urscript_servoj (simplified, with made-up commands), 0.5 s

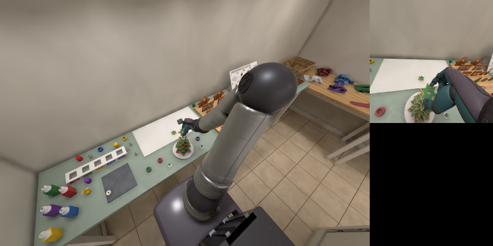R joints 74 26 39 134 -46 -12 43, 421 -148 246, 18 32 -93, 87 -49 0, 20, tips 16 22 124, 15 70 125, 7 45 66, -10 42 58, -21 41 53. Torso joints 847. Base. Camera 6 110 889, 55 -36 -76, -55 -84 0
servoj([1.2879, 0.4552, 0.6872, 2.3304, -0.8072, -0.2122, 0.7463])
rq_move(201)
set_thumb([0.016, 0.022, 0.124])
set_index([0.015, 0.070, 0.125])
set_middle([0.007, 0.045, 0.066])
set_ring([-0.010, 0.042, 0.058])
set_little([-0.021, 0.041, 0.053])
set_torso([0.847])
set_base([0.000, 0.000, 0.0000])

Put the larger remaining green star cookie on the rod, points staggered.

servoj([1.1567, 0.5070, 0.5404, 2.3288, -0.7133, -0.2916, 0.6424])
rq_move(240)
set_thumb([0.016, 0.028, 0.123])
set_index([0.016, 0.064, 0.124])
set_middle([0.007, 0.044, 0.067])
set_ring([-0.010, 0.041, 0.059])
set_little([-0.021, 0.040, 0.054])
